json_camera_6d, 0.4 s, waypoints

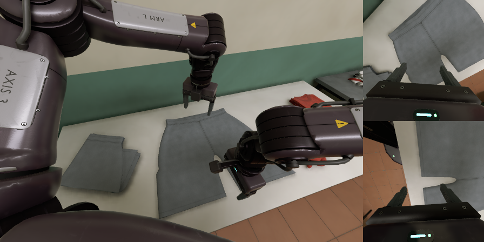R 166 192 446, 0 66 75, -27 -72 64, 88. L 65 -51 553, 2 64 77, 91 32 -28, 88. Base. Head 14 49. Camera 643, 0 -66 -75
{"right": {"position": [0.166, 0.192, 0.446], "rotation": [-0.963, 0.205, -0.175, -0.269, -0.722, 0.637], "gripper": 0.088}, "left": {"position": [0.065, -0.051, 0.553], "rotation": [0.423, -0.703, 0.572, 0.906, 0.315, -0.282], "gripper": 0.088}, "base": [0.000, 0.000, 0.000], "head": [0.250, 0.849]}

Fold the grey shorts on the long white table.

{"right": {"position": [0.092, 0.216, 0.460], "rotation": [-0.964, 0.203, -0.171, -0.265, -0.725, 0.635], "gripper": 0.077}, "left": {"position": [0.007, -0.056, 0.613], "rotation": [0.616, -0.640, 0.459, 0.786, 0.462, -0.411], "gripper": 0.077}, "base": [0.000, 0.000, 0.000], "head": [0.250, 0.849]}
